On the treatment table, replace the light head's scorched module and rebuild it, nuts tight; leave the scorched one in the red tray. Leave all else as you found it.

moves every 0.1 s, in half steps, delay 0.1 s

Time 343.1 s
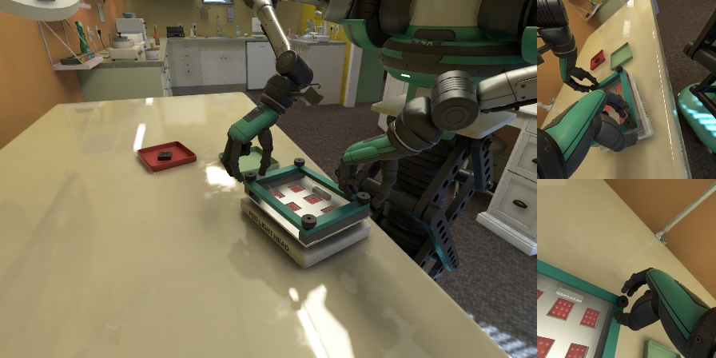C528 R491569388500600501412500453037t515521625i523572625m506573625r490541566l479539559e497479473 L544567364500600500568500427036t515479625i523428625m506428625r490460566l478461559e629488314

hold
R500500500500500500500
hold
Rt500504500i500499501m500497500 Lt500497500i500502500m500503500
R500500500500502500500t500506500i500493501m500491500 Lt500491500i500508500m500509500
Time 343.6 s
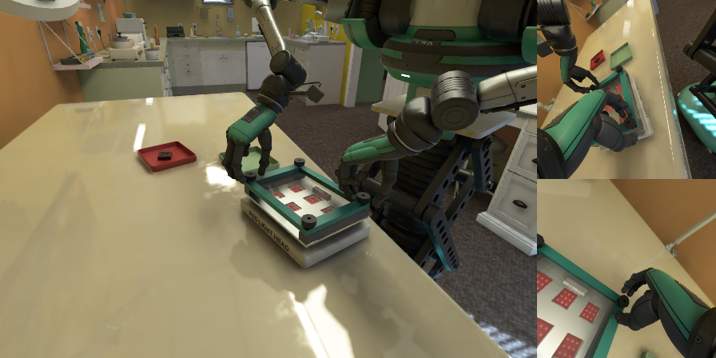C528 R491569388500600500418500443037t515521625i523572625m506573625r490541566l479539559e497479476 L544568364500600500568500427036t515479625i523428625m506428625r490460566l478461559e629488314

R498500499500504500500t500506500i500490500m500489500 Lt500497500i500501500m500501500
R498500499500508500500t500505500i500494500m500494500 Lt500489498i500505499m500505498r500500499l501500499
R500498497500512500500t500505500i500495500m500496500 Lt500497500i500503500m500504500r500500501l501500500
R501498498500522500500t500501500i500498500 Lt500496500r500500501
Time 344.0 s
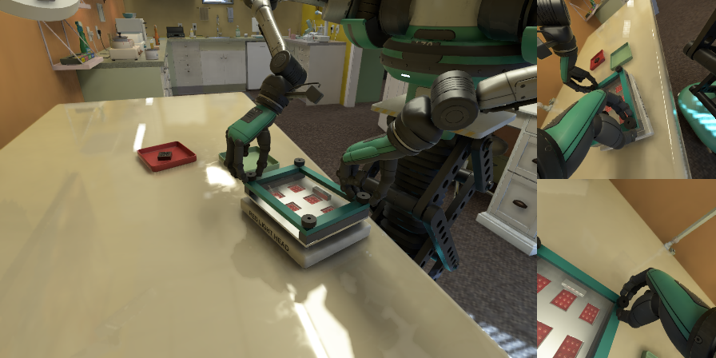C528 R491569388500600500416500445022t515527625i523564626m506563626r490541566l479539559e497479475 L544568364500600500568500427025t515473624i523432625m506432625r490460566l479461559e629488314

R500500500500540500500t501510497i500494498m500495498r500500499l500500499 Lt500503501i500503501m500504501r500500501l500500501
R498500499500568500500t502519494i499491497m499491496r500500497l500500497e505508445 Lt500496499i500501500m500502499
R498500499500592500500t502521493i498490497m499491496l501500497 Lt501486496i499505498m500505497r500500497l500500498
R497498498500604500500t503520493i498491497r500500497 Lt502476491i499509496m499509495
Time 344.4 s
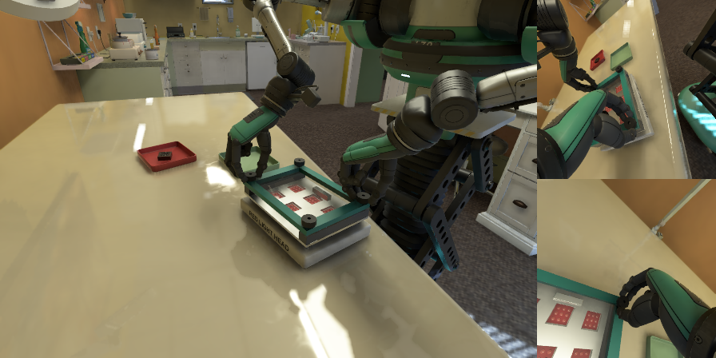C528 R491569388501600500404501474017t515529624i524562625m506561625r490541565l479539558e497480468 L544567364500600500568500427020t515472625i523436626m506437626r490460566l479461560e629488314

R497498498502608501500t503520493r500500497l501501498 L500500500500502500500t503475491i499510496m499511495r500500497l501500497
R497498498502608501500t504519493l500500498 L499500502500516500500i499511496m499512495r500500497l501500497
R497498498500608500500r500500497l500500498 L497498500500538500500t502478492r500500497
R497496498499608502500r500500497l500500498 L498500499500566500500i498511497r500500497l500500498
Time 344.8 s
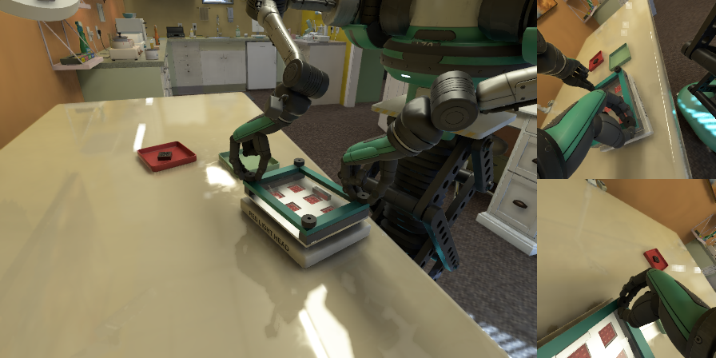C528 R491569388500600500413500549016t514530624i523562625m506560625r490541561l479540555e501487452 L544568364500600500564500423016t516468624i524437625m505438624r490460563l479461556e629489314

R497496498500606500500t505521493l500501498 L500500497500590500500r500500497l500500498
R497496498500600500500i499490496m500492496r499501497l500501498 L500500497500604500500
R496496499500594500500 L501502498500608500500i498512496r500499497l500499498
R496496499499584502500 L501502498500606500500
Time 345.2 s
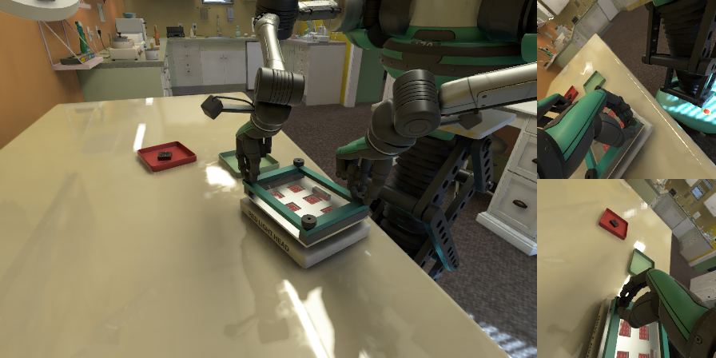C528 R491569388500600500472500596016t514530624i523562625m506560625r490541558l479540553e505495442 L544567364500600500509500400015t516467624i524436625m505438624r491460559l479461554e617493316

R496496499499578502500t505522492r500501499l500501499 L501502498500606500500
R496496499500574500500t505523492i498489496m500491496 L502500497498608499500i498512496r499499499l500499499e414496540
R496496499498574499500r500502499 L501500496498608499500
R496496499497574500500 L501500496498606499500
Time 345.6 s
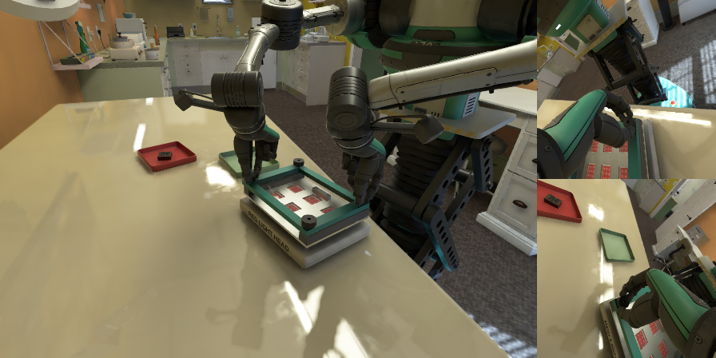C528 R491570388500600501530499595016t514530624i524562625m506561625r490542556l478541551e508500438 L544567364499600501435500424015t515467624i524437625m505438625r490459557l479459552e598495323

R496494499499574502500i498488496 L503500495498606499500r500499499l500499499
R496494499499574502500 L503500495500606500500
R496496502499574502500 L502500497500606500500
R496496502499574502500t505520493i498488496 L502500497499608502500e469460527
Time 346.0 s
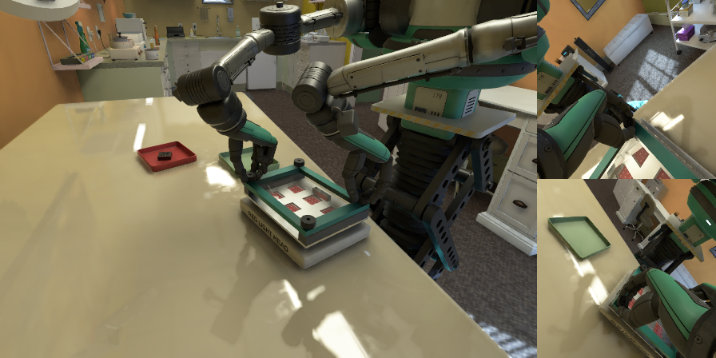C528 R491570388500600500575500566016t514531624i524562625m506561625r490543556l478541551e507503440 L544567364500600501400500493015t515468624i524437625m505438624r490458556l478458551e587493330

R497494500498574499500 L502500497499608502500e476444524
R497494500498574499500t505519494i498489496m500491496 L502500497500606500500t500477491m501509496r500499499
R497496500497570500500t506518494 L502500497500606500500
R498494499497556500500i498490497e479496558 L501500498500606500500t496477491
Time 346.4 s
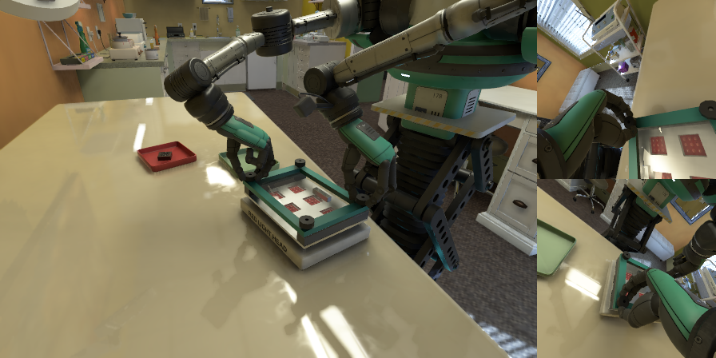C528 R491570388500600501598499518016t514531624i524562625m506561625r490543556l478541551e503505451 L544568364500600501425500566015t519468624i524437625m505440624r490458556l478458551e582484335

R498494499497540500500m499491496 L502500501500602500500
L502500501500580500500t491478491i498513496m501508497e519480487
R498494499498508499500 L500498503502554501500
Rt508517495m500492497 L500498503500528500500t488479492
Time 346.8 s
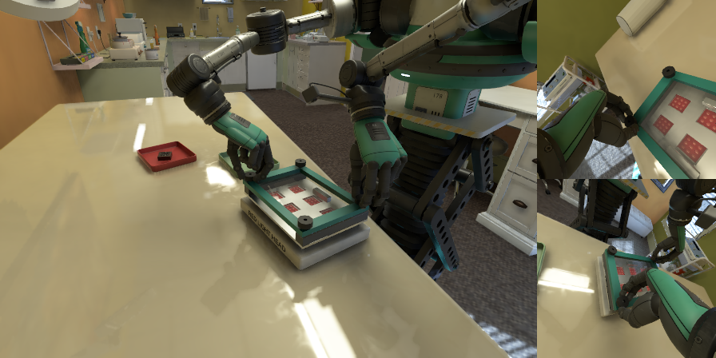C528 R491570388500600500599500489016t513531624i524562625m506561625r490543556l478541551e499505460 L544568364500600499485501599014t524467623i523435625m506440624r490457556l478458551e585478333

L499498502500510500500
Rt507516495m500495498 Lt495480492i498516495m500506497
R500496500t507515495i497491497m500496498 Lt496481493m500505497
Rt507514496m500497499 Lt496482493i499515495
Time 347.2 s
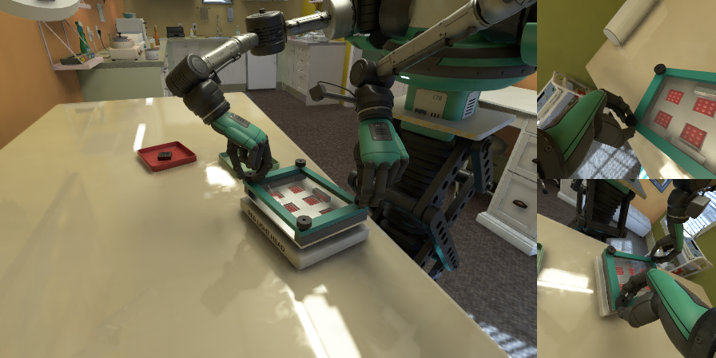C528 R491569388501600500599499488016t514530624i525562625m506560624r490543556l478541551e499505460 L544568364501600499498501600014t516467623i523434625m506440624r490457556l478458551e586477332

Rt507513496i497492497 Lt496483494m500505498
R500496500500502503500t507514496i498491497 L499498504502502501500t496482493
R500496500500512503500 L499500504502510501500t496481493i498516495
R500496500500524500500t506515495i498490496m500496498 L499500504502522501500
R502496501498542499500t506516495 L499498504502542501500t496480492m500506497
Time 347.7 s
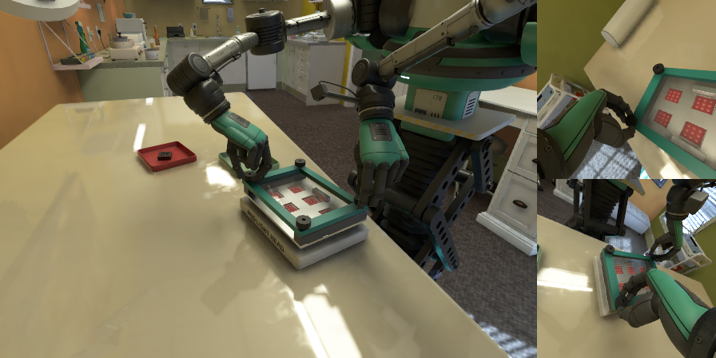C528 R490569388500600500598501482017t515530624i524563625m506559624r490543556l478541551e499505461 L544568364500600499503501600014t515466623i524433625m506441624r490457556l478458551e587477332

R503496500498554499500i498490497m500497499 L497498505502554501500t502485494i498518494
R503496502500548500500t507520493i498489497m500496498 L498498506502548501500t505489496i499514496m500502498
R505498503500534500500t507523492i499490497m500496498 L497498508503534500500t509490497i499512497m499502499
R506498502498518499500t507522492 L496498509503518500500t508493498i499510497m499501500
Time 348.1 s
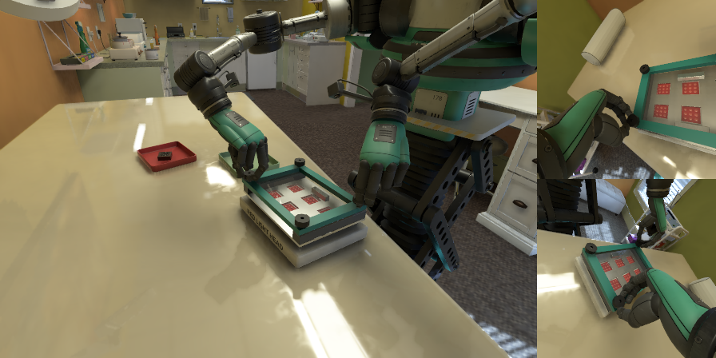C528 R490569387499600500587501451014t515529624i523561625m506555622r490543556l478541551e497505471 L545568363500600499536501593003t508458620i523435625m507445622r490457556l478458551e592473329

Rt507520494i499492498m500499500 L496498509502506501500t508493498i499510497m499501500
Rt508517495i498493498m500502501 Lt507496499i499509497m500499500
Rt508515495i498494498m500503501 L495500507t507498500i500508498m500498501
Rt508511497i499497499m500504502 Lt506500500i500506498m500497501
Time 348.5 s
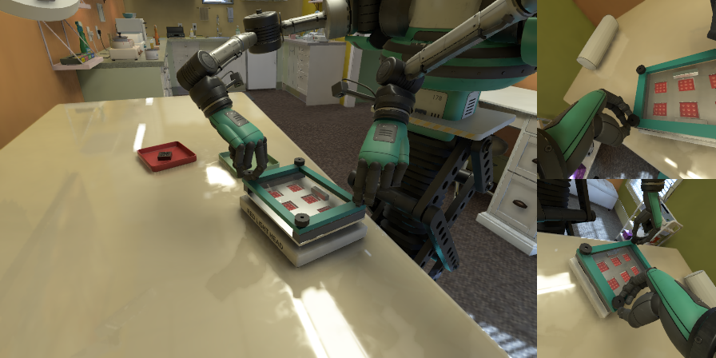C528 R490569388500600500585500447012t514530624i523560625m506554622r490543556l478541551e497505473 L545568363501600499541501591004t509459621i523435625m506445622r490457556l478458551e593473329

Rt506508498i500499500m500504502 Lt506500501i500506499
Rt504507498
Rt504508498 Lt506496499i499507498m500501499
Rt500509498 Lt507493498i499508498m500502499
Rt500512497i500498499m500499499 Lt506492498i499509498m500503500
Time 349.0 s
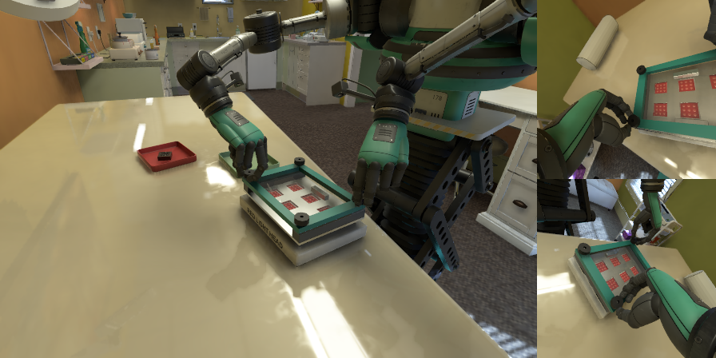C528 R490569388500600499585500447016t516528624i523560625m506558624r490543556l478541551e497505473 L544568363501600499541501591007t510461622i523435625m506442623r490457556l478458551e593473329

Rt501516495i500496498m500497498 Lm500503500
Lt506493498i499509498
Lt506494499
R504500505501498498500t503508498i500502500m500503501r500499502l500500501 L495498504502498501500t506499500i500505498m500496501r500501502l500501501
